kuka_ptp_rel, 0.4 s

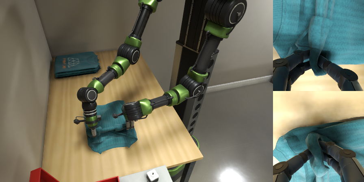R joints -18 33 53 24 -67 124, 644 -16 881, -5 -17 -98, -37 -91 17, 2, tips 0 -14 144, 12 4 147, -12 6 147. L joints -9 7 87 50 -103 84, 469 55 884, -6 -17 -98, -37 -91 18, 1, tips 0 3 145, 12 -17 146, -12 -14 146. Torso joints 729. Base. Camera 878 641 1716, -48 -60 -64, -79 62 1

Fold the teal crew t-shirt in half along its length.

R: PTP_REL {A1 -0.05, A2 1.02, A3 -2.46, A4 0.63, A5 0.93, A6 -0.50}
R: GRIP(0.0)
L: PTP_REL {A1 0.32, A2 0.12, A3 -0.82, A4 -0.15, A5 0.20, A6 -0.76}
L: GRIP(0.0)
